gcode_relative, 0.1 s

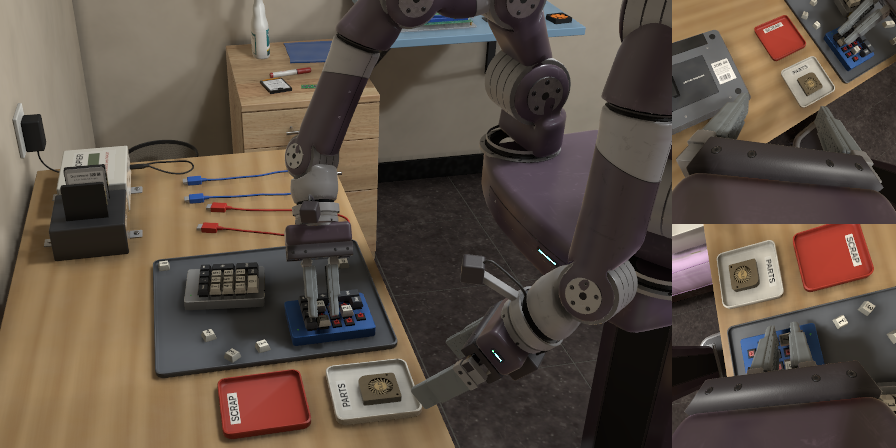R 437 -46 56, 11 59 -80, 99 -17 0, 19. L 367 219 137, 49 -47 -73, -72 -70 -3, 94. Base. Camera 716 924 791, -25 -82 -51, -95 30 0

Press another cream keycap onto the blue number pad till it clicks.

T1 G91 G1 X0.3 Y1.3 Z1.9
